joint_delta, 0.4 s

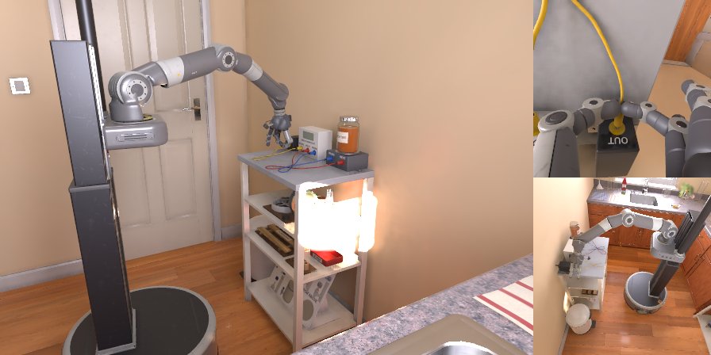R joints -20 69 12 53 -23 56 -89, 766 354 887, 16 16 -98, -23 97 12, 0, tips 0 -13 159, 30 95 176, 0 8 160, -30 94 177. Torso joints 829. Base. Camera 68 -1358 1292, 32 90 -30, 94 -34 -1

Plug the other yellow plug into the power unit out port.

R505478503534504447510500t500510494i500500500m500486492r500500500 B500500500
